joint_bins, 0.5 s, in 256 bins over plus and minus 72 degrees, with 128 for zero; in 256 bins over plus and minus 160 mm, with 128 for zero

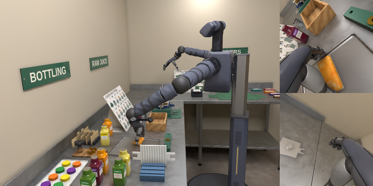R joints 111 80 -96 99 83 -68 21, 540 -449 1167, 0 0 -100, 100 0 0, 96, tips 15 -24 116, 21 118 117, 4 119 118, -12 119 114, -28 115 94. L joints 57 75 -90 65 139 -64 -116, 428 508 849, 7 1 -100, -15 99 0, 96, tips 15 15 122, 21 -108 123, 4 -108 124, -13 -109 121, -28 -107 101. Torso joints 763. Base. Camera -156 1631 1414, 44 -87 -21, -90 -44 -5

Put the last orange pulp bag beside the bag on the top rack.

128 128 128 128 128 128 128 255 128 128 128 128 128 128 128 128 128 128 128 128 128 128 128 127 127 128 127 129 128 127 255 128 123 129 129 131 129 128 131 129 128 132 128 129 132 131 128 128 128 128
